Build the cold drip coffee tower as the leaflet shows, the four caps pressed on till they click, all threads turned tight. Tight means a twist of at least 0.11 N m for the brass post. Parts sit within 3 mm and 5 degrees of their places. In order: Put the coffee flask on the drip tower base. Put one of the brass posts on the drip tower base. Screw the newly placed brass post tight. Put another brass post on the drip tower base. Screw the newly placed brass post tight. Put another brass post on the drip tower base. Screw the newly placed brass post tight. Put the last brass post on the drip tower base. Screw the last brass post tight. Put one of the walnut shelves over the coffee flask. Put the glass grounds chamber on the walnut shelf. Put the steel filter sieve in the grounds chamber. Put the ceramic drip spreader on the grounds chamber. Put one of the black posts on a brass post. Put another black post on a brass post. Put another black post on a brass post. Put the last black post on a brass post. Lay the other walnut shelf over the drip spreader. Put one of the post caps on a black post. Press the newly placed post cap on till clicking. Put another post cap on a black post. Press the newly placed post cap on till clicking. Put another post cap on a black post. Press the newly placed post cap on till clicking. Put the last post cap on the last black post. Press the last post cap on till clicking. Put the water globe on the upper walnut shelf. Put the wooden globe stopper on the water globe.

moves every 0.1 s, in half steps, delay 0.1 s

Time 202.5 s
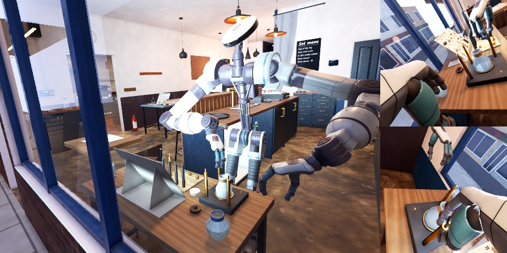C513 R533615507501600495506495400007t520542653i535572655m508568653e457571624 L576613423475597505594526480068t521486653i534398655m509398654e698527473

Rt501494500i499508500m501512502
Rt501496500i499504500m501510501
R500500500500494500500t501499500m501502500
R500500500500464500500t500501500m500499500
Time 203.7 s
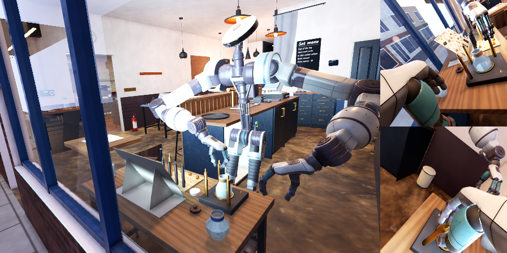C513 R533615507503600497588496453021t521537653i534578654m509579654e442542606 L576613423475597505595526480068t521486653i534398655m509398654e698527473

R501498498502420499500
R501500498502410501500
R502498494502402501500e543488391
R504498495504392501500
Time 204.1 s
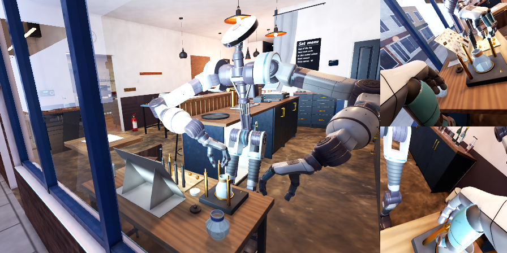C513 R533615507504600499600496505021t521537653i534578654m509579654e445542594 L576612423475597505595526480068t521486653i534398655m509398654e698527473

R504498495503386503500e561476372
R507502498503384503500
R505498497503382503500e567466386
R504496499501382504500
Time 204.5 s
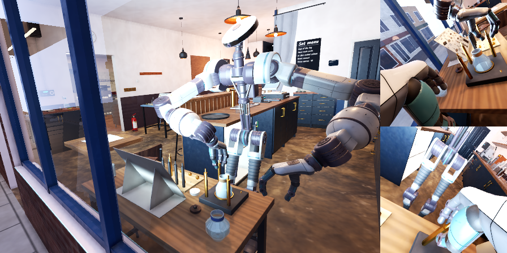C513 R533615506504600502564496577021t521537653i534578654m509579654e457538570 L576613423475597505595526480068t521486653i534398655m509398654e698527473

R504498499501384504500e560456413
R504500501501384504500
R502498499501406504500t500502500i500497500m500497500
R502498501501450504500t500504500i500496500m500496500
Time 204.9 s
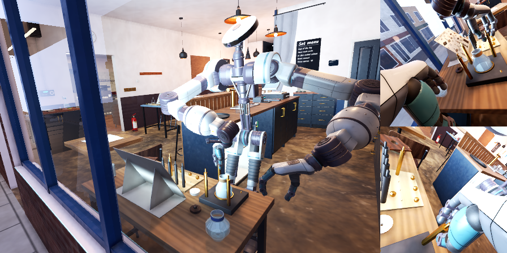C513 R534615506501600504482496598021t521537653i534578654m509579654e468530552 L576613423475597505595526480068t521486653i534398655m509398654e698527473

Ri500495500m500495500
Rt500504500i500495500m500495500
Rt500503500i500495500m500495500
Rt500499500i500495500m500495500
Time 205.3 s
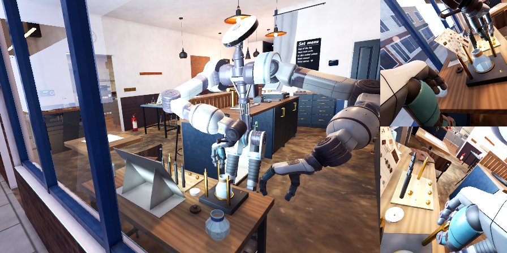C513 R534615506499600504461496592012t521541653i534573655m509574654e470527549 L576613423475597505594526480068t521486653i534398655m509398654e698527473

Ri499500500m500495500
Rm500498500
Rt501511498i498494498m500496498
Rt502520494i498489496m499493495
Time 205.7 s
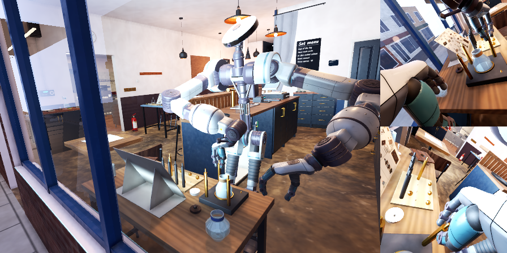C513 R534615506498600504461495592010t521540653i534572655m509569655e471527549 L576613423474597505594526480068t521486653i534398655m509398654e698527473

R501502498500522500500m499493496e497480495
R498506499500566500500t503520493i498489496m499492496e482486512
R498508499500596500500t503521493i498488496
R496506501501602498500t504523492i497486495m500491496e452534559
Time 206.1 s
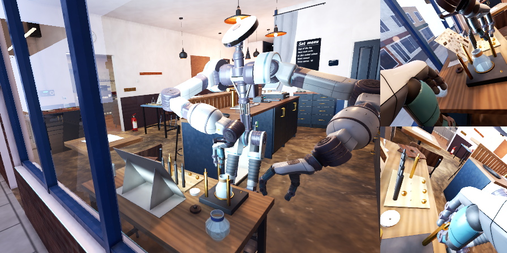C513 R534615506499600504492496600005t520544652i534571655m508567653e467527552 L577612422474597505594526480068t521486653i534398655m509398654e698527473

R496506501501600496500t504526490i497484494m499491495e448544575
R496506501499604498500t505527489m499491495
R495506503499610498500
R496506505499614498500e434534617
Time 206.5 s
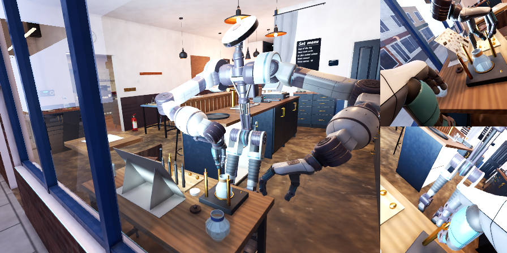C513 R533615506501600504555496583002t519545652i535570654m508566652e459533564 L576613423474597505594526480068t521486653i534398655m509398654e698527473

R498506506499614498500
R500506506497608495500e444516619
R500506506497602497500
R502506507497594497500t511526490
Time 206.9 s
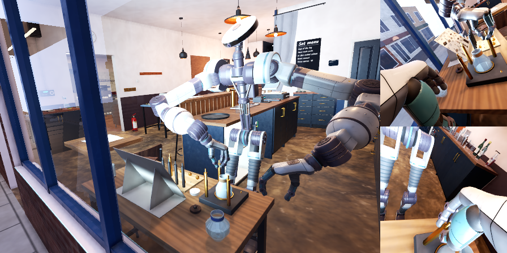C513 R533615506503600501599497515001t516545652i535568654m508567652e446537588 L576613423474597505594526480068t521486653i534398655m509398654e698527473

R503506505497584497500
R505504504497578497500t510526490i496489495m500489495e493542585
R503504503499576498500e508566583
R504504501499572498500
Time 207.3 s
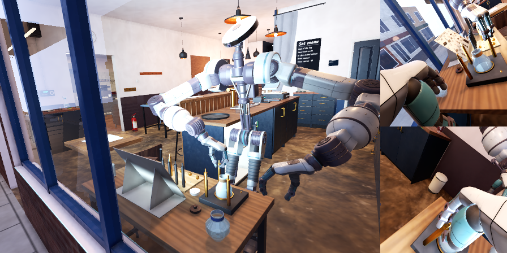C513 R533615507503600498588496453000t511546651i534564653m508569653e441541606 L576613423474597505594526480068t521486653i534398655m509398654e698527473

R504504501498570499500
R502502499498558501500t517523492i498494497m500485493
R501502498498532501500
Rt520522493i499497499m499483493
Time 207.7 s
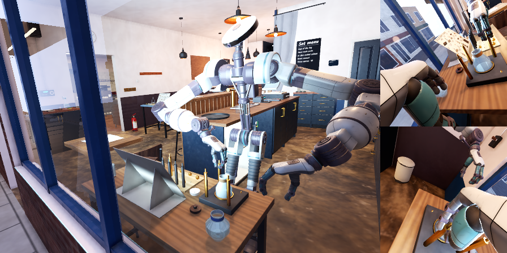C513 R534616507503600496556495417000t506549649i533560651m509571653e445553618 L576612423474597505594526480068t521486653i534398655m509398654e698527473

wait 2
Rt512512497i499499499m499490496
Rt501501500i500500499m500499500
Rt500499500i500501500m500501500
hold
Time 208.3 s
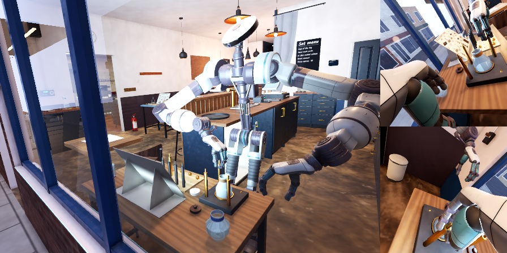C513 R534616507502600495552495415000t504549649i533560651m510573654e446555619 L576612423474597505594526480068t521486653i534398655m509398654e698527473

Rt502499500i500502500
Rt502499500i500503500m500500499
Rt502495500i501506500m500503499
Rt510489503i502514502m500508500
Rt511484503i501524503m499513500
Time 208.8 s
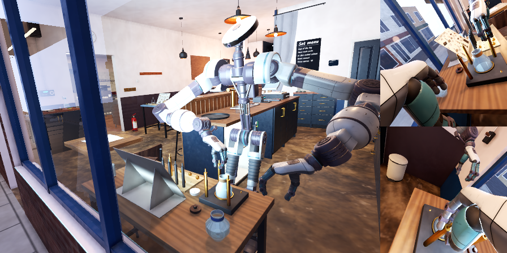C513 R534616507502600495552495415001t505546649i533561650m510575654e446555620 L576612423474597505594526480068t521486653i534398655m509398654e698527473

Rt513486503i501526503m499512501
Rt508492502i499514502m500505501
Ri499503501
Rt502500501m500498500
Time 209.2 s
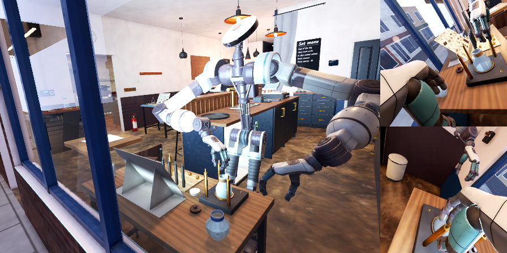C513 R534616507502600495552495415038t519530653i534588654m509588654e446555619 L576613422475597505594526480068t521486653i534398655m509398654e698527473

hold
hold
hold
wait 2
R500488500
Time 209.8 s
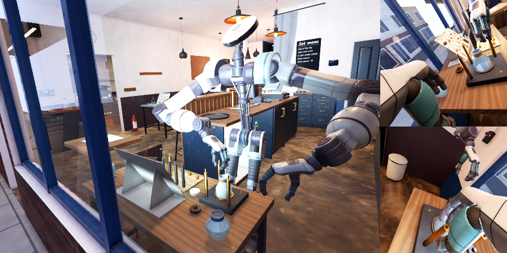C513 R534616507502600495552495415036t521530653i533586654m509586654e446555619 L576613423475597505594526480068t521486653i534398655m509398654e698527473

R500464500
R495440503
R487422509
R472420519502498499500
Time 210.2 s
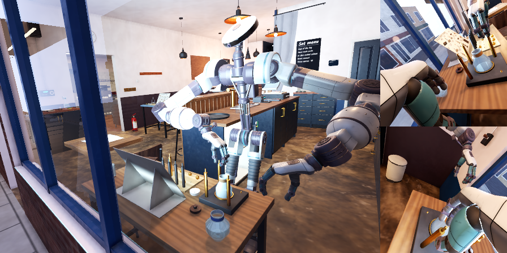C513 R533608507502600495552495415036t521530653i533586654m509586654e444552619 L576613422474597505594526480068t521486653i534398655m509398654e698527473

R452430532
R434448544500496500500
R421464553500496500500
R416476556502496499500e475438591
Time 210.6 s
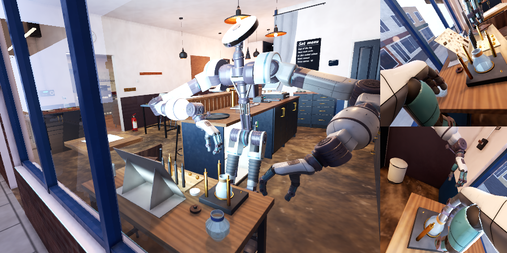C513 R522592515502600495554495416036t521530653i533586654m509586654e436538633 L576613422474597505594526480068t521486653i534398655m509398654e698527473

R416484556502496499500e481440590
R417490554502496501500
R416500556502496501500
R414506555
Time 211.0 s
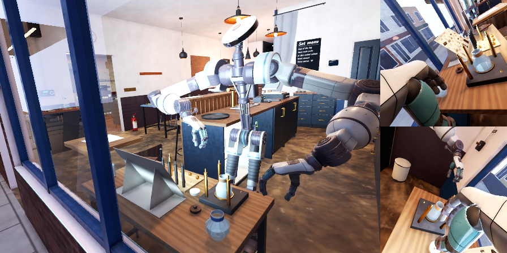C513 R506589526502600496556495417036t521530653i533586654m509586654e434529648 L576613423474597505594526480068t521486653i534398655m509398654e698527473

R414514555501496498500
R417522554
R419530552502496501500
R422536551e512476555
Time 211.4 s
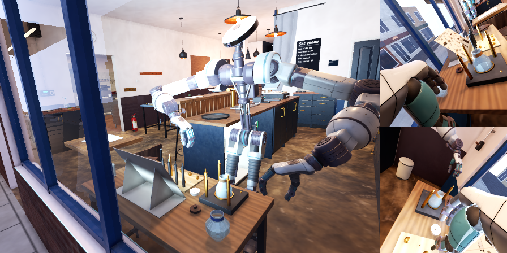C513 R488592538503600495558494419036t521530653i533586654m509586654e436521666 L576613423474597505594526480068t521486653i534398655m509398654e698527473

R424540549502496501500e511478549
R424540549
R428540549502496501500
R439534541
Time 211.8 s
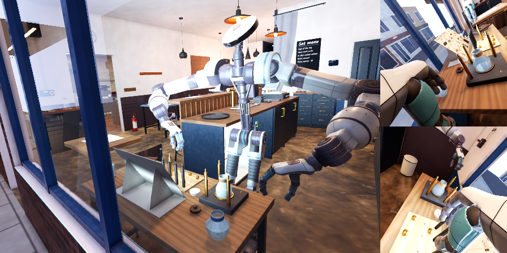C513 R471600549503600496560495420036t521530653i533586654m509586654e439517678 L576613422474597505594526480068t521486653i534398655m509398654e698527473

R455524529500498500500
R470514517
R488508507
hold
